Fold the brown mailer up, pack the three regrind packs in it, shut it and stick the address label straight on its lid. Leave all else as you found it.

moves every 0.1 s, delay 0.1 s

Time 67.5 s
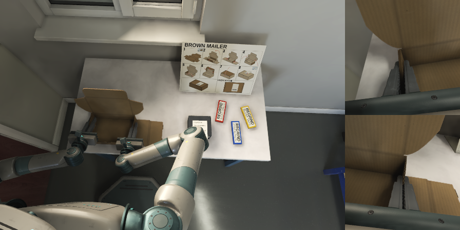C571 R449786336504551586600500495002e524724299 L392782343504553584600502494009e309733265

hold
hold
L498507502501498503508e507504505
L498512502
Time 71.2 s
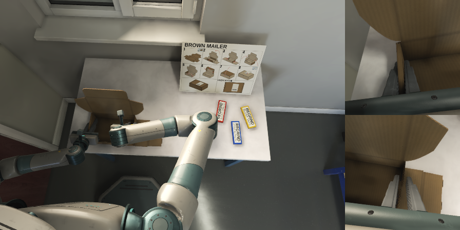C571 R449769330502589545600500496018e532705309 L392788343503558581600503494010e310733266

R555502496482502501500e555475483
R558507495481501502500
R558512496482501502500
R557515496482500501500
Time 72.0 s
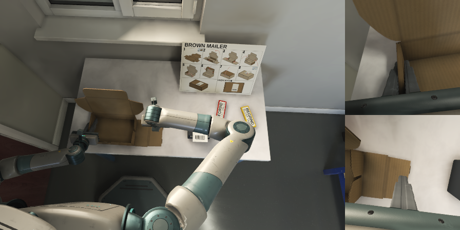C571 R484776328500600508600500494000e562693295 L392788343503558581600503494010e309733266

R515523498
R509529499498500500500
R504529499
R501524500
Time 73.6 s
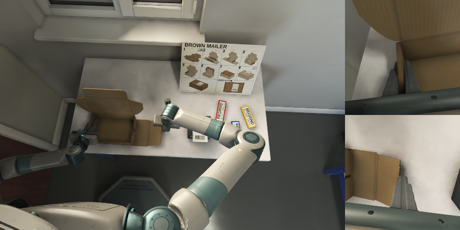C571 R488785328481598502598519493000e570695285 L392788343503558581600503494010e309733266

R466496500501499524500
R463504500502499522500
R462512499506501516500
R470511502511505507500
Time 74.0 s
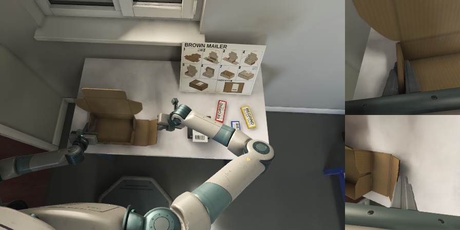C571 R480782328455589503589545493000e575696278 L392787343503558582600503494011e309733266

R476496500515508501500
R477483498517509499500
R476476499518510498500
R477475501518510499500e494520489
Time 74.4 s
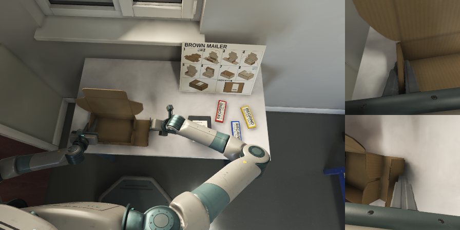C571 R471783329452585520586550494000e574703274 L392788343504558581600503493010e309733266

R483481501513508500500
hold
hold
hold
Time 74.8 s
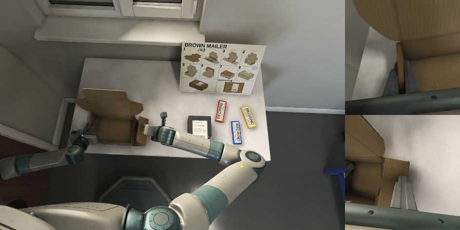C571 R466777329456581538587550494000e572709270 L392788343504558581600503493010e309733266

R499499500
R499499500501500500526
R499498501506503498500
R497496503512506497500
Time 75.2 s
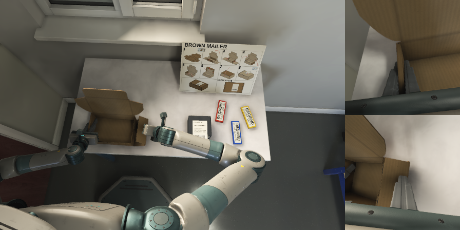C571 R465776329456581539586550494000e572709270 L392788343504558581600503493010e309733266

R487492506516509495500
R477489508517509494500
R469488511516509494500
R467492513514508493500e453538513
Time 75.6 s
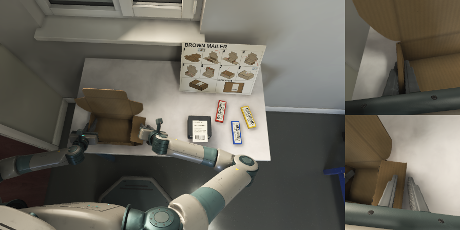C571 R462774330464575555588547495026e567718268 L392788343504558581600503493010e309733266

R467497514513507491500e448536517
R471500514513506487500e446532518
R479507513513505485500e450529514
R489510513512505483500e457522510
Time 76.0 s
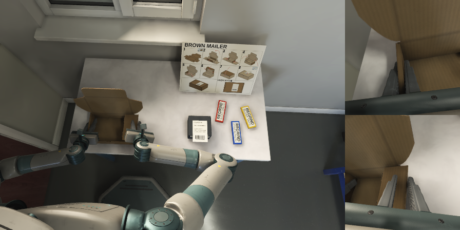C571 R451772334476568569592538494026e550731272 L391788343502558581600504495011e310733266

R498511510512504481500e464517508
R501514509511503480500e466514507
R502519509510502480500e469512506
R502521509508502481500e473510505
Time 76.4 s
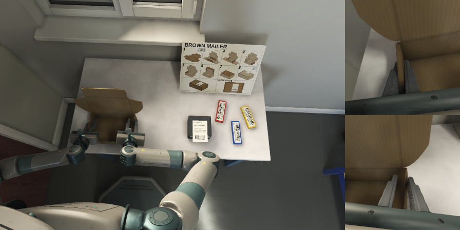C571 R447775338493560579598519495026e536738275 L391788343502558581600504495010e310734266

R502518508506501486500e480507504
R502512506504501491500e487504503
R502506504
hold
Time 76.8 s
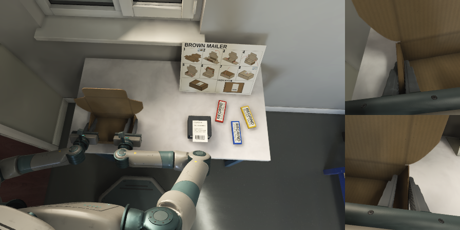C571 R447781340504554584600501494027e529741277 L392788343502558581600504495010e310734266

R502503502
hold
hold
R505503506500499498490
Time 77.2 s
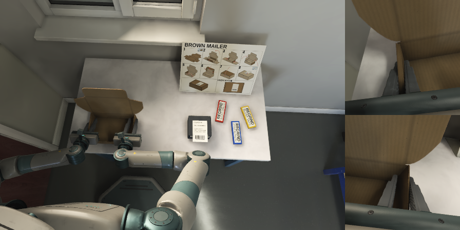C571 R447782340505553585600500494027e528741277 L392788343502558581600504495010e310734266

R508504509500498497490
R507505509500498496490 L500505502
R508506507500500495490
R506504505501501495492
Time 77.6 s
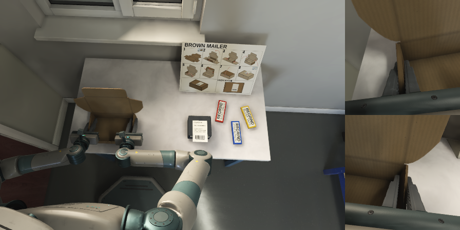C571 R448782342503554584600499498015e531739277 L392788343501558581600504496010e311734267

R505504504501502496493
R504503504501502497494
R504503504501503497495
R504503504501503497495
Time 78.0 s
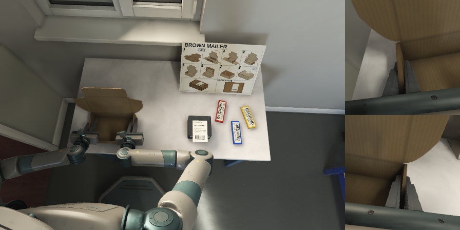C571 R449782342502554584600498499009e531739277 L392788343501558581600504496010e311734267

hold
hold
hold
hold
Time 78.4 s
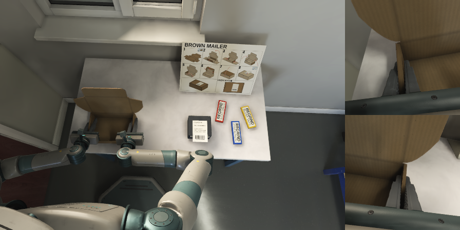C571 R449783342502554584600498498008e531739277 L391788343501558581600504496011e311734267

R503508504501502496508
R503513504
R503519504
R503524503500502497508e493504498
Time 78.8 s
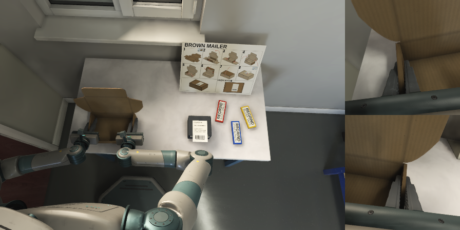C571 R449783342503553585600497498010e531739277 L391788343501558581600504496011e311734267

R503525502
R503523503
R503521503
hold
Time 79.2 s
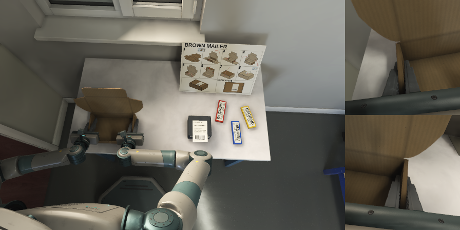C571 R449787342503556583600497498011e530739277 L392788343501558581600504496011e311734267

hold
hold
hold
hold
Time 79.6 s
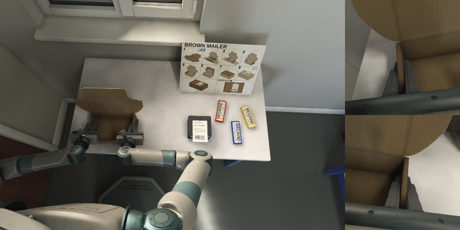C571 R449788342503558581600497498010e530739277 L392788343501558581600504496010e311734267

R502497505507502499540 L501493503507501500530
R501482503506502501540e501500501 L501482504506500498500
R501471498503502502540e503496504 L500474500503499497500
R501466489497501502513e504492507 L499470492497499498500
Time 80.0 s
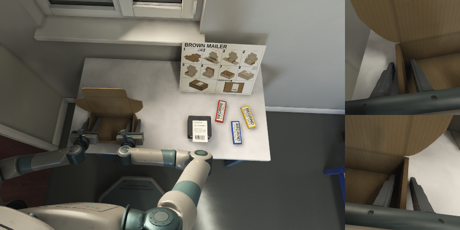C571 R449787342503559581600498498050e531740277 L392786344502557582600503496040e310734266

R503462479489501502500e504489510 L498465481489500499500
R504459476484500501500e503487514 L496462476484500499500
R506460479484500501500e502487516 L490462478480501499500
R509465483487500501500e504488514 L485467482478501498500
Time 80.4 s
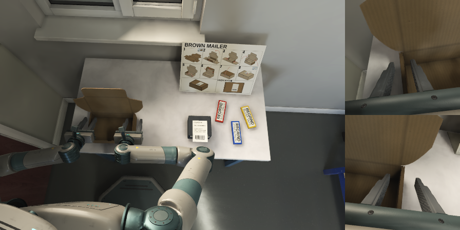C571 R450774337503566575600500496063e532736281 L391775339503565576600500497040e307729269

R517472490491501501500e511487509 L479474486478502497500
R527478495493501501500 L475480488477503496500
R542484501493502501500 L471483489477503495500
R555488505491502501500 L471485490477503494500
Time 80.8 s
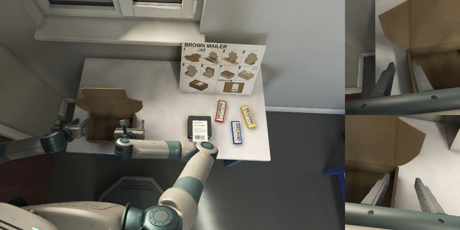C571 R455764333502576565600501496063e536732284 L384765334506582557600496495040e299717275

R564492509490502502500e559466486 L471485491478502494500
R567495511489503502500e561461483 L471486491478502494500
R568497512489503502500e558459480 L471486491478502494500
R567499513488503502500e553460478 L471486491477503493500
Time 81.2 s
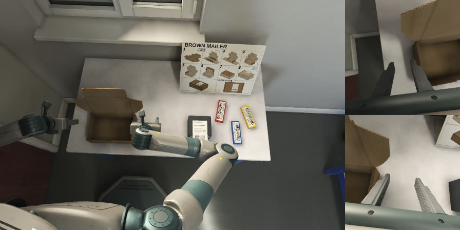C571 R472761335502582557600502494063e555721280 L375761332513593536599488494040e288702274

R567500513488503502500e547461478 L471486490477503493500
R567501513488503502500e542462478 L472486491479502494500
R567502514488503502500 L481490493485502496500
R567503514488503502500
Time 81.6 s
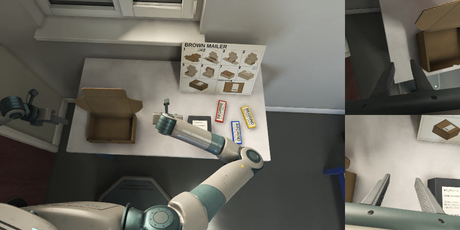C571 R498761341502590543599503490063e572707272 L364755329522597506597478496040e282691272

R567504514488503502500
R566505514488503501500
R566505514488503501500
R565507514488504501500
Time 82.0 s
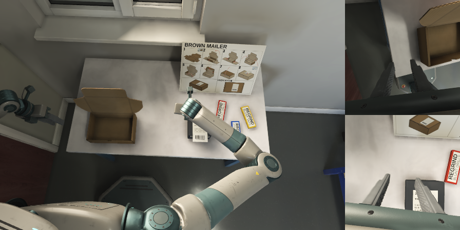C571 R522762346501596529599504486063e581697266 L361754328524597499597476496040e281690272

R566507515489504501500 L500499499
R565509515489503500500
R565512514489503500500 L500499499
R563514514489503500500
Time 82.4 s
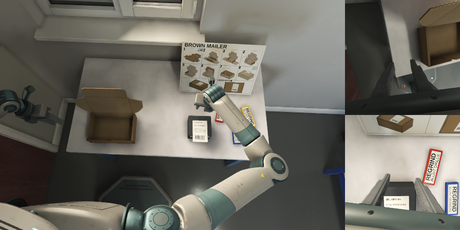C571 R545765351500599515598503481063e583693265 L361754328524597499597476496040e281690272

R556518512491503500500e490500520
R546522510492502500500
R531524506
R517524503497501499500
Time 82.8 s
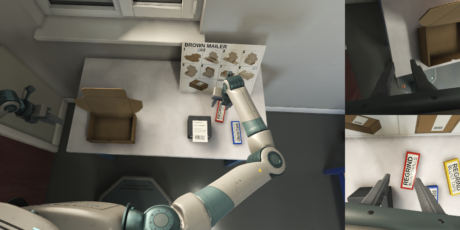C571 R565771356499600502597502478063e581692271 L362754328524597499597476496040e281690272

R507517501
hold
hold
R499499499
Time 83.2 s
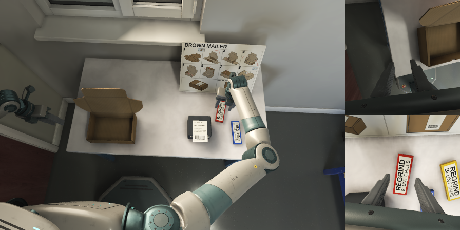C571 R570778357499600499597501477063e578695274 L362754328524597499597476496040e281690272

hold
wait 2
R499499499
L499500499
hold
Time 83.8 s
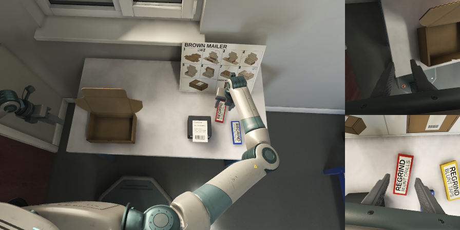C571 R570778357500600500597500477063e578695274 L361754328524597499597476496040e281690272

R499498499
hold
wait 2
R500516496
R501531494
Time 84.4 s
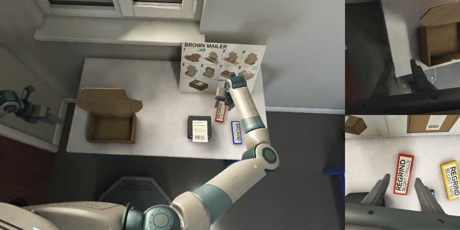C571 R569778357500600500597500477063e578695274 L361754328524597499597476496040e281690272

R500538494
R500531497
R500518499
R500508499501500499500
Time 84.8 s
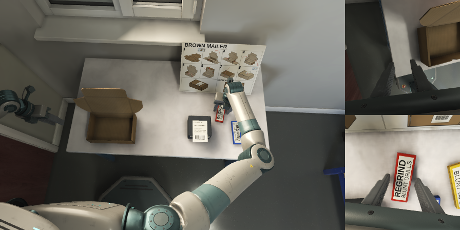C571 R570790356500600499597500477063e576699274 L361754328524597499597476496040e281690272

hold
hold
hold
R500498499500500500478
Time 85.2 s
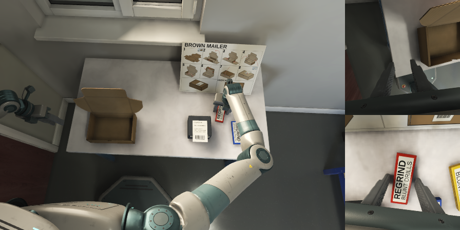C571 R570791356500600500597500477063e575700274 L361754328524597499597476496040e281690272

hold
hold
hold
R499495499
R498475498500499500500
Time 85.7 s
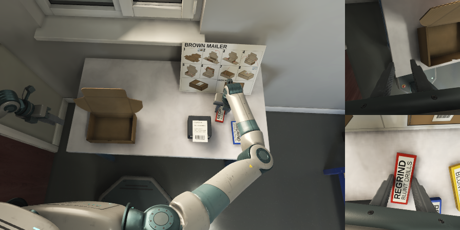C571 R570791356500600500597500477045e575700274 L361754328524597499597476496040e281690272

R497453497500498500500
R493437494500495500500
R486436489500491501500e517472492
R475443483500485501500
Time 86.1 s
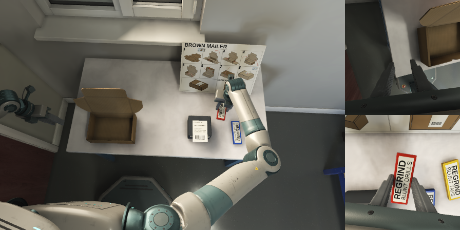C571 R568776355501600500598499480045e579695272 L361754328524597499597476496040e281690272

R466452479499481500500
R458463476499478500500
R452473476499477500500
R447482475499477501500
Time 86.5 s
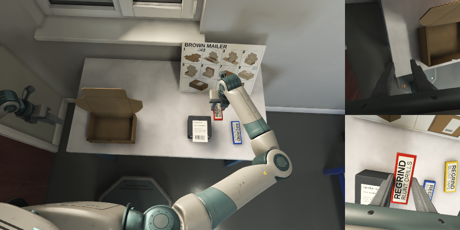C571 R557760348501600500600499503045e584688268 L361754328524597499597476496040e281690272

R442487476499477501500
R438492476499479501500
R435494478500480500500
R434496479500481500500
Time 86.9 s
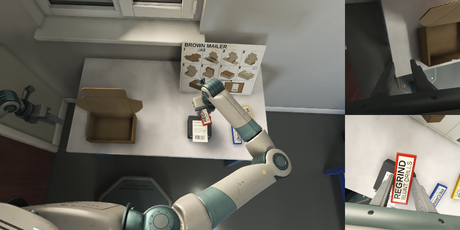C571 R537756340501600500596499529045e584688268 L361754328524597499597476496040e281690272

R433497481500482501500e480511526
R433498483499483501500
R433500484499483501500
R433501485499484500500
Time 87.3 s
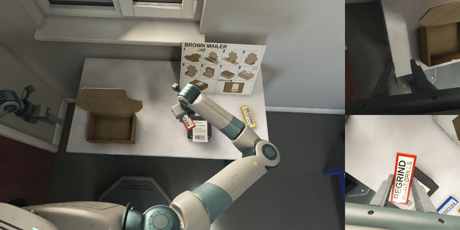C571 R513755334501600500587499549045e578692276 L361754328524597499597476496040e281690272

R433501486500484500500
R433501487500484500500
R433501488500484501500
R432501489500483501500e453513536
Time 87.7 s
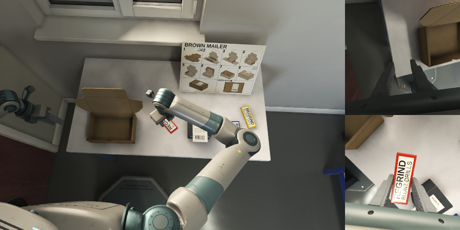C571 R490756330501600500576499565045e565698288 L361754328524597499597476496040e281690272

R432501490500482501500e453501540
R432502491500481501500e450497540
R433502492500480501500
R434503494500479501500
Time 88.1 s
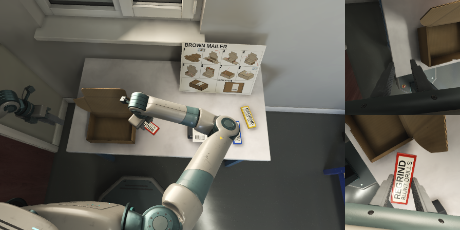C571 R466757326500600500559500580045e549701302 L361754328524597499597476496040e281690272

R436503495500478501500
R439506496500478501500
R442509497500477501500
R445515498501477500500
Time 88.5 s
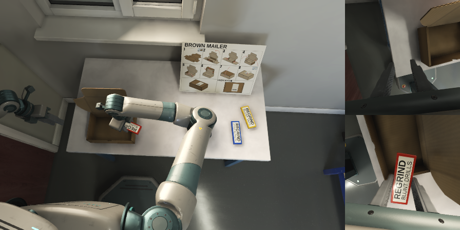C571 R443759325500600499536501593045e529702312 L361754328524597499597476496040e281690272

R448522499501478500500
R455534500501480501500
R464545500500483501500
R476553500501488501500
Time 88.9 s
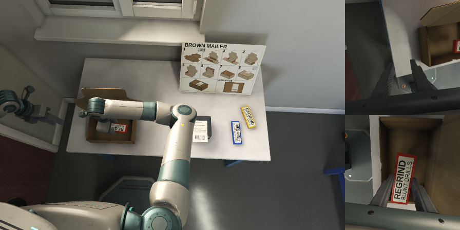C571 R425768325500600500511500599045e511705316 L361754328524597499597476496040e281690272

R486555499501493501500
R495547500501497501500
R499536499
R502520499
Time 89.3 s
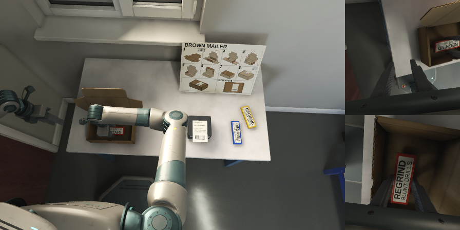C571 R420786326500600500502500600045e504713312 L361754328524597499597476496040e281690272

R502508499
hold
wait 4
R502499499
hold
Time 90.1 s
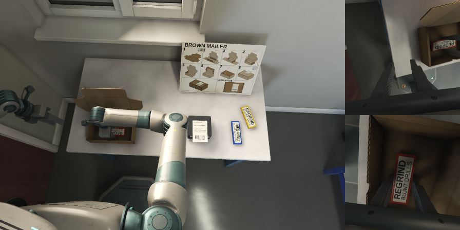C571 R420790326500600500502500600045e504715311 L361754328524597499597476496040e281690272

hold
hold
R501499499500500500513
hold
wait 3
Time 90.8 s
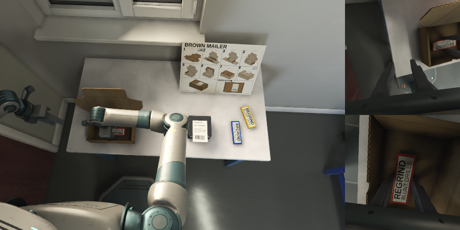C571 R420790326500600500502500600045e504715311 L361754328524597499597476496040e281690272

hold
R501496499
R503478499500501500500
R508458499500502500500e508479512
R520447500501505500500
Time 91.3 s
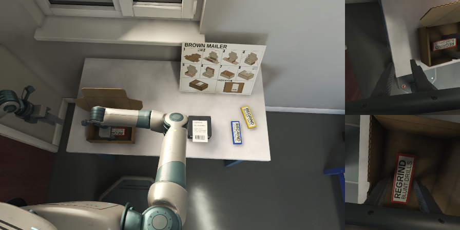C571 R421788325500600500502500600058e504715311 L361754328524597499597476496040e281690272

R533449499500509500500
R547458499500513500500
R556467500500515500500
R562476500500517499500
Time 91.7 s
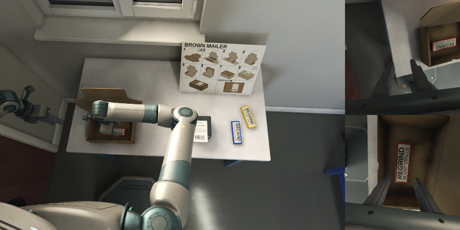C571 R430771326499600501511499599058e515707314 L361754328524597499597476496040e281690272

R564482500500517499500
R566487499500518500500
R567490499500518500500
R568493498500518500500
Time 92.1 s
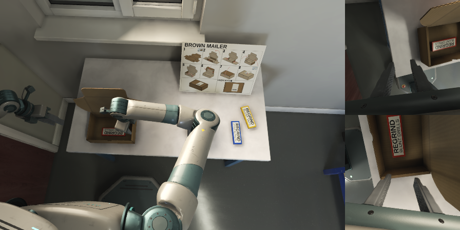C571 R452764326500600502531499595058e535703309 L361754328524597499597476496040e281690272

R568493499500518500500
R568495498500518500500
R569497498499518500500
R569498497499518500500
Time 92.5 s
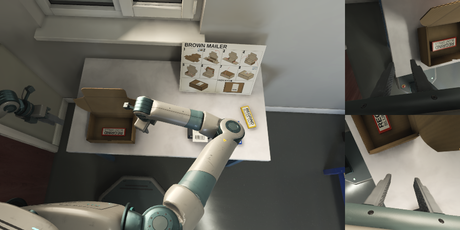C571 R475761326500600502552499586058e556700297 L361754328524597499597476496040e281690272

R569499498499518500500e546480460
R568500497499517500500
R568501497499517499500
R568502497499517499500
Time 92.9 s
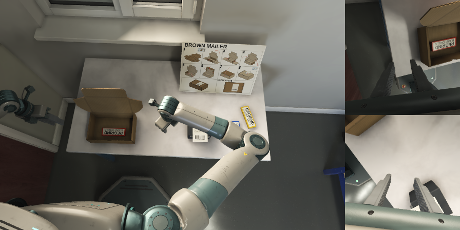C571 R499761325499600500569500573058e573693282 L361754328524597499597476496040e281690272

R568501498500517500500
R568502498500517500500
R568503499500517500500
R567503499500518500500
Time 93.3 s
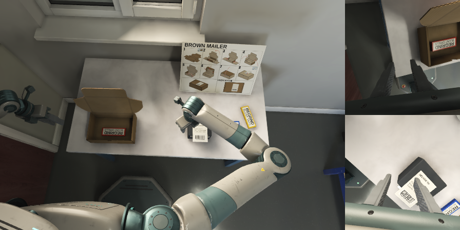C571 R523762325500600500582501557058e585687267 L361754328524597499597476496040e281690272

R567504499500518499500
R568504499500517499500
R568505500500517499500
R568506500500517499500
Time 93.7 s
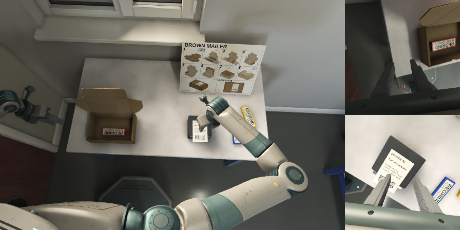C571 R547764325500600499593501538058e592681254 L361754328524597499597476496040e281690272

R567507501500517499500
R566509501501517499500e505491488
R564512501501517500500e504492491
R556516501501515499500
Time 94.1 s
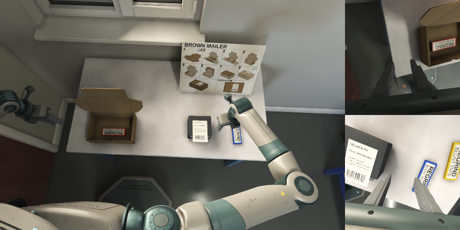C571 R570767325500600499598501518058e595677247 L361754328524597499597476496040e281690272

R545519500501512499500
R528523500501507499500
R515522500
R506515500
